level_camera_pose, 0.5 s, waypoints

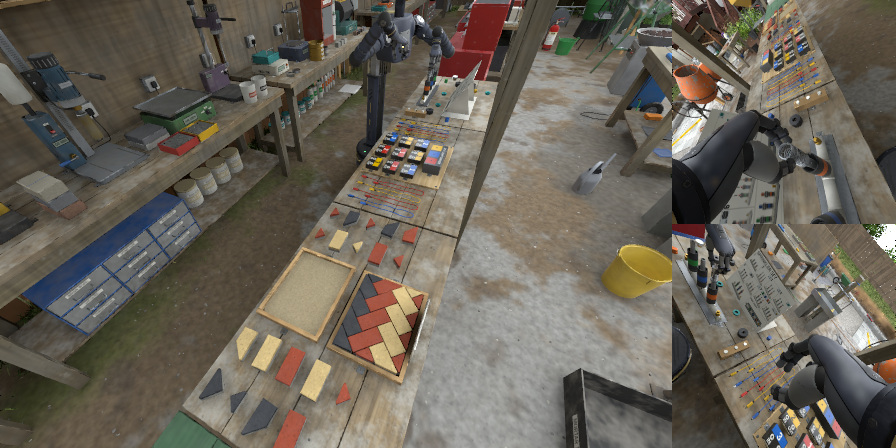R 353 536 1893, 0 100 1, 100 0 6, 27, tips 15 26 124, 23 68 126, 7 68 125, -10 40 66, -21 39 59. L 659 713 2253, -2 100 -2, 16 3 99, 20, tips 14 -30 124, 24 -66 125, 6 -65 125, -10 -43 56, -22 -42 50. Base. Camera 959, -4 72 69, 100 5 0
R588634723500600501600500506027t500500500i500500500m500500500r500500500l500500500 L665678813498600498516503599020t500500500i500500500m500500500r500500500l500500500 B500500500

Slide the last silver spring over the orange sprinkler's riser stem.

Rr500500499 L665694813498600498516503599006t501488496i498505499m500506498
